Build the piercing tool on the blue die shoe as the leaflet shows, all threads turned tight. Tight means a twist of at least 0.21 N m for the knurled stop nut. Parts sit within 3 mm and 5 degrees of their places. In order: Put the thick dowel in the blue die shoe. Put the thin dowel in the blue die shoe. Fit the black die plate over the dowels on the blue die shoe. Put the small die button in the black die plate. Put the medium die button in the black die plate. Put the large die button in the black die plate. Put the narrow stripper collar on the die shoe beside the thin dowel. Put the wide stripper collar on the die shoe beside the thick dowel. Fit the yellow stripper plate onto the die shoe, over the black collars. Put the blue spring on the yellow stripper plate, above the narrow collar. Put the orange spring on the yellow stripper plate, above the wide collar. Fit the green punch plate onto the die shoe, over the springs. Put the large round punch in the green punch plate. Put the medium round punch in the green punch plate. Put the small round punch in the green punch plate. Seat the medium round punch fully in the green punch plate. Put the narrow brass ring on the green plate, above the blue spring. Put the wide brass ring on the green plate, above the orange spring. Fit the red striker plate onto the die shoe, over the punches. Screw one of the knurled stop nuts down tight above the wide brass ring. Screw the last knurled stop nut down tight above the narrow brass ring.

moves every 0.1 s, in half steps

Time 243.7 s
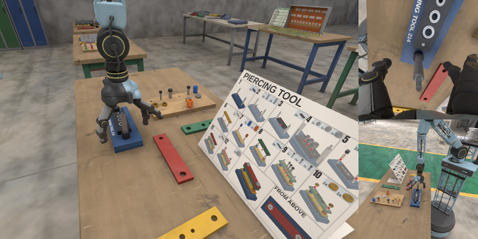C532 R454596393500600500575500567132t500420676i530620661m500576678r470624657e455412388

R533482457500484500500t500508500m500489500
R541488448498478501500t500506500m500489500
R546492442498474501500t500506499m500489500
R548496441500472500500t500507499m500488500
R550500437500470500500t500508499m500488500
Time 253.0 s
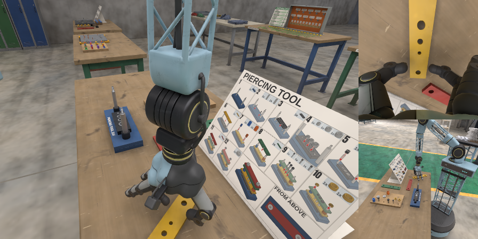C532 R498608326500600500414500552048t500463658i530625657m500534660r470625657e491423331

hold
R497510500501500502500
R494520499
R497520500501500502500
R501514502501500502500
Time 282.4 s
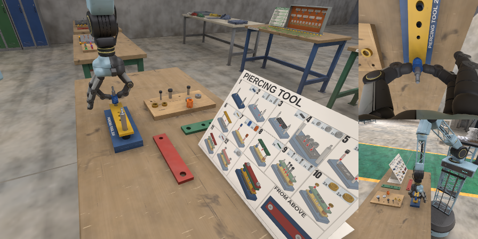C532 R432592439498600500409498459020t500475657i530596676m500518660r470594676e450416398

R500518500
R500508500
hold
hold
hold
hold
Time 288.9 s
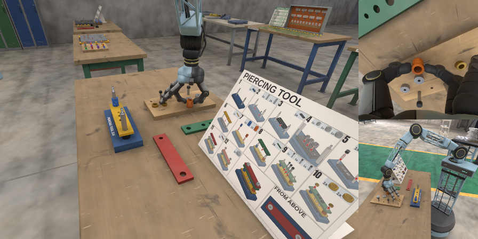C532 R512604456500600501400500508026t500473658i530624657m500522661r470624657e486450381

Rt500503498i500493506m500493496r500493506
R500498500i500493506r500493506
R500488500t500505498i500492506m500493497r500492506
R497476500500502500500i500492506m500493498r500492506
R491462492500508500500i500492506r500492506
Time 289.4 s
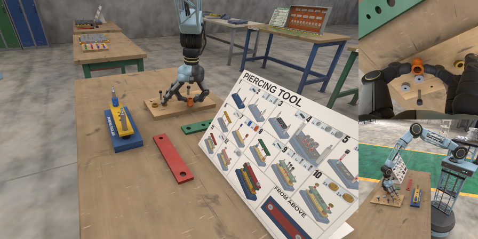C532 R512602456500600501400500509024t500473657i530614665m500521659r470615665e486449381

R482450483500516500500t500505499i500492505r500492505
R470444470500530500500i500492505r500492505
R458442459500542500500r500492505
R448444446500552500500t500505498i500493504m500492497r500492505
R442448441498560501500r500492504
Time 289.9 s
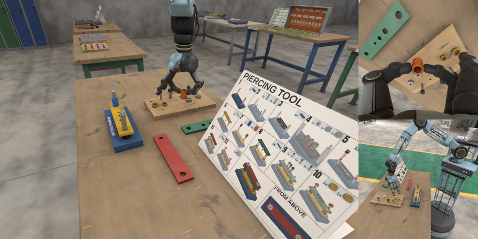C532 R503587447501600502408500540024t500474658i530604672m500521660r470603673e477428378

R440454442498562501500
R443460446498562501500i500497501
R444464447500562503500i500497501r500497501
R446466446500562503500
R446468446498562501500i500496501
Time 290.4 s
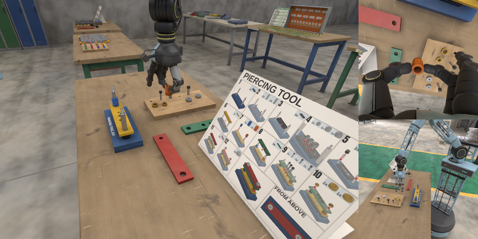C532 R487577432501600501447499585024t500474658i530598675m500521660r470596676e462408377

R446470446498562501500
R446470446498562501500
R444472444498560501500
R442472441500560503500
R438474439500562503500
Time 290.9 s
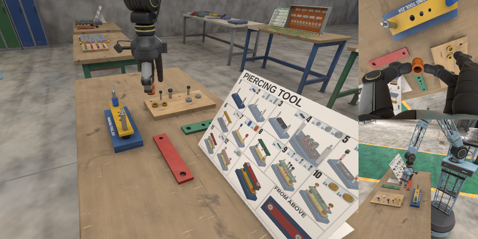C532 R472569416501600501504499600024t500474658i530595676m500521660r470595676e446394375

R437476435498562501500
R434482434498558501500
R437492438498550501500
R444504444498540501500
R462520461498526501500
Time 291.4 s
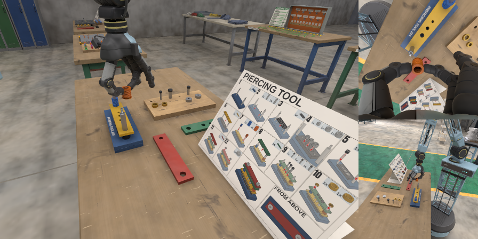C532 R455566399501600500553499585024t500474658i530595676m500521660r470595676e433386373

R477532477498514501500
R490530490
R498520497
hold
R500502500
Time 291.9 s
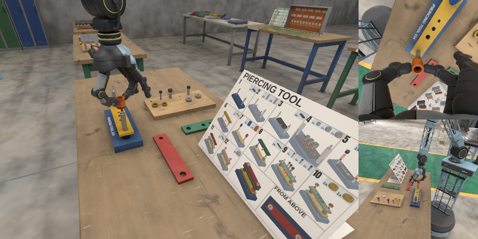C532 R452572396500600500558500581024t500474658i530595676m500521660r470595676e435390378

hold
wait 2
R498500501502500499500
R498504501505500496500
R498506501
R498508501
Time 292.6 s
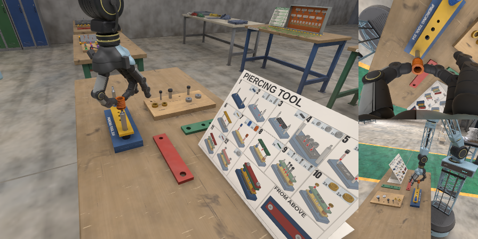C532 R452573396502600502558498582024t500474658i530595676m500521660r470595676e436390378

R500512500
R500518500
R500518500
R500516500
R500514500
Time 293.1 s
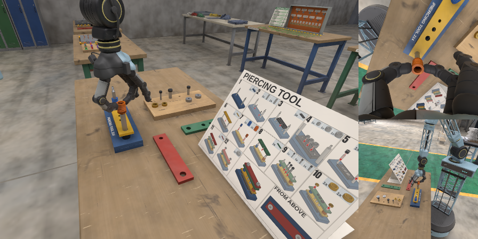C532 R452577397502600502558498582024t500474658i530595676m500521660r470595676e438394381

R500514500
R500520500
R500528500
R499538498
R500546500
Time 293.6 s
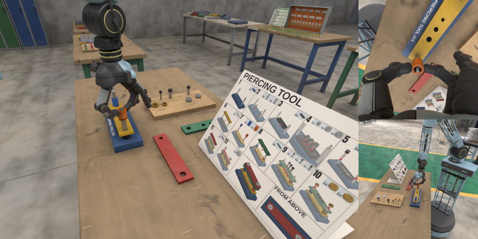C532 R452584396502600502558498582024t500474658i530595676m500521660r470595676e442400386

R500548500
R500544500
R499530498
R499518498
R500508500
